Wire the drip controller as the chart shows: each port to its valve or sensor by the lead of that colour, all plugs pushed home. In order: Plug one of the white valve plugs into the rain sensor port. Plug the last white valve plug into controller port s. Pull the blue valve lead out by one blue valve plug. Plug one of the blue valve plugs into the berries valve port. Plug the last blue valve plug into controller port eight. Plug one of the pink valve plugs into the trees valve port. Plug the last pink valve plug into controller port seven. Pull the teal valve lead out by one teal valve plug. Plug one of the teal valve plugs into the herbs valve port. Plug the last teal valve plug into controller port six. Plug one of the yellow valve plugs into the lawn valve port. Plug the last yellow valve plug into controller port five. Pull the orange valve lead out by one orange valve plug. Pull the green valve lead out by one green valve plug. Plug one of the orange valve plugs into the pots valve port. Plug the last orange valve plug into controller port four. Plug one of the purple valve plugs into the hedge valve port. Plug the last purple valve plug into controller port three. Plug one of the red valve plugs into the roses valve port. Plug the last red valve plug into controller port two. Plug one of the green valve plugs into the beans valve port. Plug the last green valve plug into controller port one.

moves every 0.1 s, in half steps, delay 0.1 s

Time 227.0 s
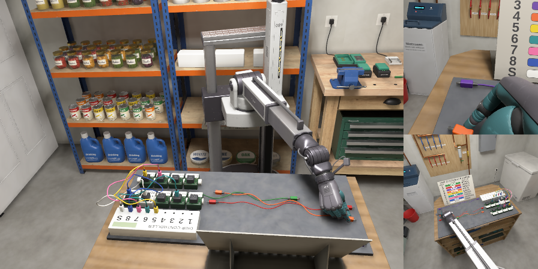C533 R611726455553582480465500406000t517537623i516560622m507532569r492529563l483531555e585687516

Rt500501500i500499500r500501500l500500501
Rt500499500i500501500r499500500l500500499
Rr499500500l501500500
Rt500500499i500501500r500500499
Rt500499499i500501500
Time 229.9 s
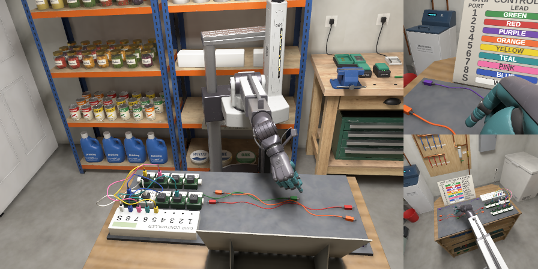C533 R571707477556582489481500402007t515529622i515566623m506536587r492531578l482532571e546671535

R468558529503492501500
R497562514502492499500
R510548503500494500500
R510528498501496502500
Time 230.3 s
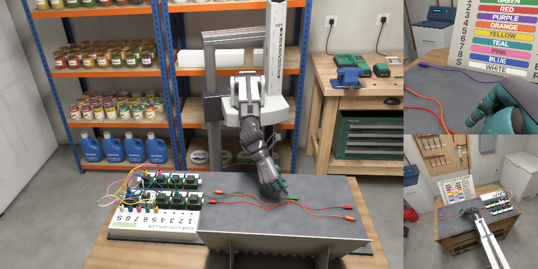C533 R563718484557582492486500401007t515529622i515566623m506536587r492531578l481532571e537680541

R505514496
hold
hold
hold
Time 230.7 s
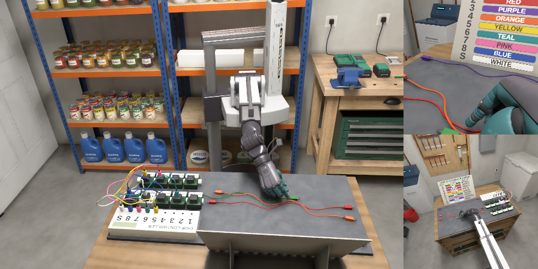C533 R564722484556582494488500401007t515529622i515566623m506536587r492531578l482532571e538683540

R504502499
R512504498
R516508496
R518512496
R515516495
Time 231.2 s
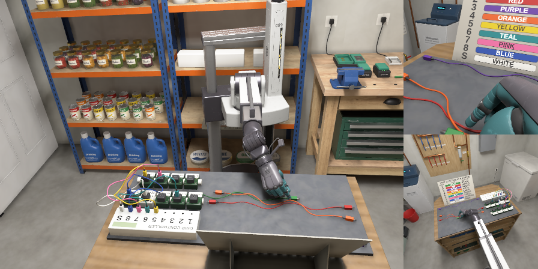C533 R566722483556582494488500401007t515529622i515566623m506536587r492531578l481532571e540684540

R513518495
R508516497
R504510499499500498500
R499504498
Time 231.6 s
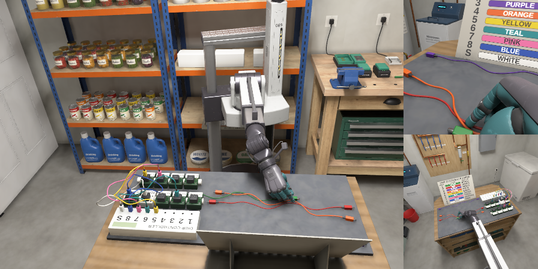C533 R569726483556582494488500401007t515529622i515566623m506536587r492531578l482532571e542687539

R499502498
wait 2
Rt500504500i501496500
Rt500506500i501495499
Ri501495499
